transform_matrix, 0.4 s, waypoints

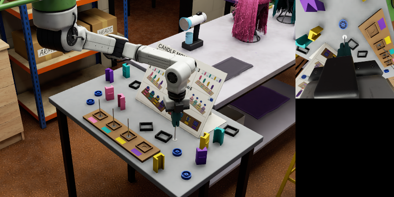R 674 -237 985, 1 0 -100, -87 50 -1, 2. Base. Camera -291 -1131 1944, 57 62 -54, 74 -67 0
matrix: -0.497 -0.867 0.007 0.674 -0.868 0.497 -0.004 -0.237 0.000 -0.008 -1.000 0.985; gripper: 0.002
base: 0.000 0.000 0.000

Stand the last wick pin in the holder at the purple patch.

matrix: -0.085 -0.996 0.000 0.585 -0.996 0.085 0.002 -0.179 -0.002 0.000 -1.000 0.985; gripper: 0.000
